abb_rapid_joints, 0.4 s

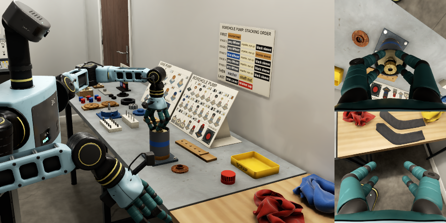R joints 83 96 -75 127 -93 57 -76, 476 -329 240, 60 22 -77, 34 -94 0, 56, tips 19 -36 131, 19 36 131, -19 36 131, -19 -36 131. L joints 30 90 -27 103 -89 92 161, 403 466 159, 0 0 -100, -85 53 -1, 18, tips 19 17 130, 19 -17 130, -19 -20 130, -19 21 131. Torso joints 699. Base. Camera 549 -1050 708, -6 95 -30, 100 7 0
T_ROB_R: MoveAbsJ [83.3,96.1,-75.1,127.2,-93.3,57.0,-76.0], vmax, fine, tool0;
T_ROB_R: g_MoveTo 56.5;
T_ROB_R: Set_thumb [18.6,-36.5,130.8];
T_ROB_R: Set_index [18.6,36.2,131.1];
T_ROB_R: Set_middle [-18.6,36.0,131.1];
T_ROB_R: Set_ring [-18.6,-36.4,131.1];
T_ROB_L: MoveAbsJ [29.7,89.8,-27.4,103.4,-89.4,92.0,161.3], vmax, fine, tool0;
T_ROB_L: g_MoveTo 18.4;
T_ROB_L: Set_thumb [18.6,17.3,130.1];
T_ROB_L: Set_index [18.6,-17.3,129.6];
T_ROB_L: Set_middle [-18.6,-20.2,130.5];
T_ROB_L: Set_ring [-18.6,20.8,130.6];
Set_torso [699.1];
Set_base [0.0,0.0,0.0];

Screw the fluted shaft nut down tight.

T_ROB_R: g_MoveTo 57.0;
T_ROB_R: Set_thumb [18.6,-36.7,130.8];
T_ROB_R: Set_index [18.6,36.9,130.8];
T_ROB_R: Set_middle [-18.6,36.9,130.9];
T_ROB_R: Set_ring [-18.6,-36.1,131.3];
T_ROB_L: MoveAbsJ [29.0,91.9,-28.0,103.7,-88.0,90.6,141.4], vmax, fine, tool0;
T_ROB_L: g_MoveTo 16.3;
T_ROB_L: Set_thumb [18.6,19.2,131.0];
T_ROB_L: Set_index [18.6,-19.2,131.1];
T_ROB_L: Set_middle [-18.6,-18.3,131.3];
T_ROB_L: Set_ring [-18.6,18.6,131.4];
